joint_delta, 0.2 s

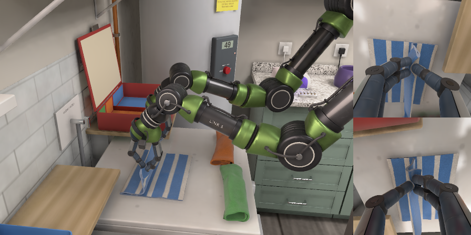R joints -15 28 82 -12 -68 -164, 686 -78 103, 4 0 -100, -100 1 -4, 0, tips 0 -7 143, 12 8 145, -12 8 145. L joints -11 26 84 -7 -68 -169, 688 118 103, 5 -1 -100, 100 -1 5, 0, tips 0 8 143, 12 -9 145, -12 -9 145. Torso joints 670. Base. Camera 501 887 628, 11 -90 -42, -99 -13 1

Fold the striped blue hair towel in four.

R501494485518467498500t500511494i500491496m500490496 L499495484507464499500t500490495i500509497m500508496 B500500500
